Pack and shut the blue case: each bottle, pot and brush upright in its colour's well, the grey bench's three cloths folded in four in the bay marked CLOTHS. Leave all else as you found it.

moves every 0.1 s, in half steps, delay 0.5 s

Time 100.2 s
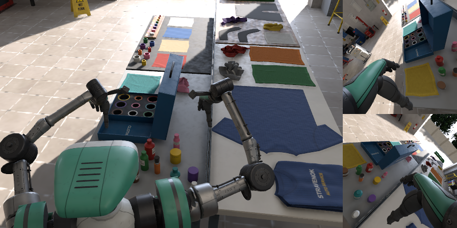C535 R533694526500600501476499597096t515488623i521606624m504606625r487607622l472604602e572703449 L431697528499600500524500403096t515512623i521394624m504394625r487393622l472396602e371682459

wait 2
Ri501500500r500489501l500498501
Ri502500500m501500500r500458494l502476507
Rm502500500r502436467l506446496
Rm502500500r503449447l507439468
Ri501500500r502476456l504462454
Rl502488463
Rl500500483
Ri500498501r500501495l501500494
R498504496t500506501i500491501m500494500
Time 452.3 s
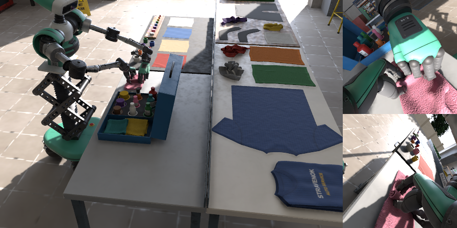C535 R426792771518598501512497599013t515527626i524556626m506555627r490540566l478539559e361726686 L445792767489599498513503599012t516472625i525446627m507443626r490460566l478460559e390733839

Rt503525493i497491496m499489495r500500497l501500498 Lt500489498i498505499m499503498
Rt504532488i496488494m499486492 Lt501480495i497509497m499507496r500500497l501500498
Rt503530489r500500497l501501497 Lt502471490i496514494m499511493
Rr500500497 Lt502470489i495515494m499513493r500500497l501500497
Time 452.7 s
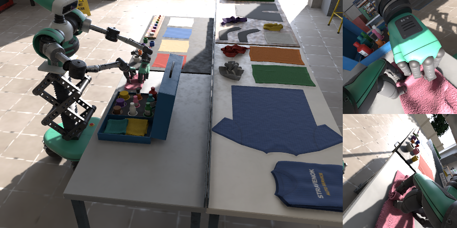C535 R426792771518598501512497599012t514526625i525552626m506555626r490540566l478539559e361726686 L445792767489599498513503599010t516473625i525449626m507447626r490460566l478460559e390733839

Ri496487495m496488494l501500498 Lt502470489r500500497
Rr500500497l500500498 L501506502i494514494m497512494r500500497l501500498
Rl500500498 Lt503470489i498515493r500500497l500500498
Rt504528489i496487494m499487493r500501497l500500498 Li500516493r500500497l500500498
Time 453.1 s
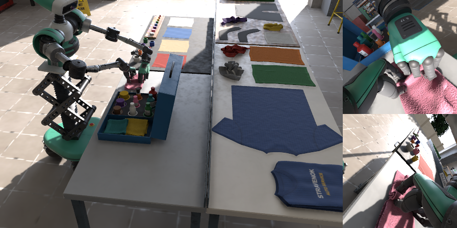C535 R426792771518598501512497599006t515532624i524551625m509553625r490540563l479539557e361726686 L445792767489599498513503599007t516471625i524449626m506448625r490459565l479460558e390733839

Rr500501497l500501498 Lm497511494l500500498
Ri497487494l500501498 Lr500499497l500499498
Rr499501498l500501498 Ll500499498
Ll500499498
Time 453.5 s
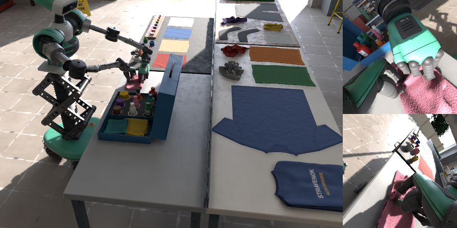C535 R426792771518598501512497599004t513532624i524551626m505552625r490540560l479540555e361726686 L445792767489599498513503599005t514470625i518450625m508451624r490460561l479460556e390733839

Rr499501499 Lr499499499
Rr500502499 Ll500499499
Lr499499499
Lr500499499
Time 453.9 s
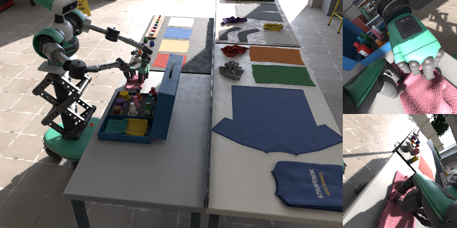C535 R426792771518598501512497599004t513532624i523551625m505552625r490541557l478541552e361726686 L445792767489599498513503599005t514470625i520449626m504451625r490459558l479460553e390733839

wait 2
Lr500499500
hold
R497502499 L503504501
R497496499 L503498501
R497492499 L501492502
R500486500 L501488502
R500482500 L501484502
R498482501 L501482502
R497480499 L501478502e507484506
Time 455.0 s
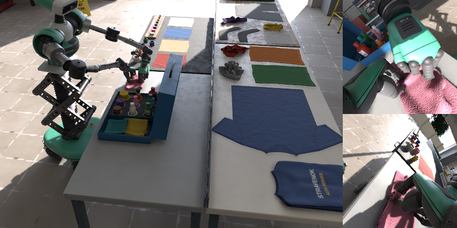C535 R426792771518598501512497599004t513532624i524550625m505552625r490543556l478541551e361726686 L445791767489599498513503599005t514470625i520449626m503451624r490457556l478458551e390733839

R498474501 L502472499
R498462501 L502462499
R498448501e501472493 L501448502
R500438500e501466493 L501436502
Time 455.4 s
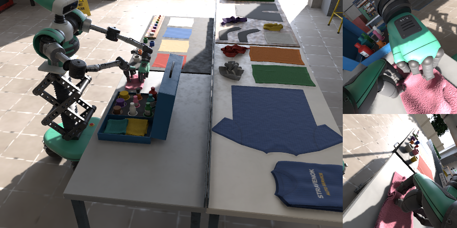C535 R426789771518598501512497599004t513532624i524550625m505552625r490543556l478541551e361725686 L445789767489599498513503599004t514469625i520449626m503451624r490457556l478458551e390732840

R498432501 L501430502
R497430499 L500428500
R498430501 L502430499
R500432500 L503430501
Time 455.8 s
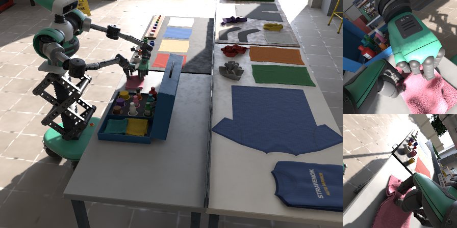C535 R425784771518598501512497599004t513532624i524550625m505552625r490543556l478541551e361722685 L445783767489599498513503599004t514469625i520449626m503451624r490457556l478458551e391729842

R500430500 L503428501
R498430501e502468499 L501428502
R498430501e503466501 L500428500e505460497
R498432501e501470502 L500428500
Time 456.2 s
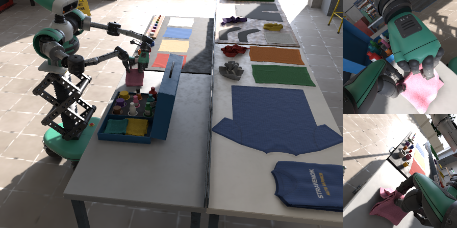C535 R425770771518598501512497599004t513532624i524550625m505552625r490543556l478541551e361716684 L445769767489599498513503599004t514469625i520449626m503451624r490457556l478458551e393724844

R500430500 L503428501
R499432498 L502430499
R497436499 L500434500
R498444501 L501444502
